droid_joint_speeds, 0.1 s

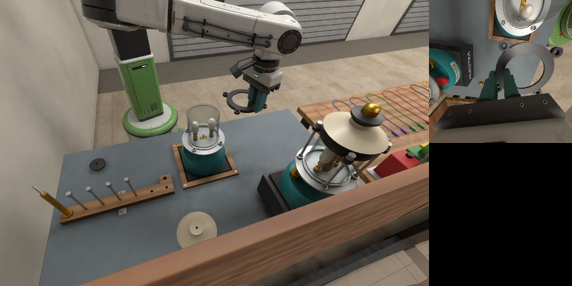R joints 34 108 -98 99 -74 80 148, 776 131 265, 1 0 -100, -100 -7 -1, 18. Torso joints 447. Base. Camera 1107 -257 637, -54 39 -75, 55 83 4

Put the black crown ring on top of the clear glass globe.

[0.73, 0.12, 0.20, 0.30, 0.13, 0.07, -0.33, 0.89, 0.000, 0.000, 0.000, 0.00]
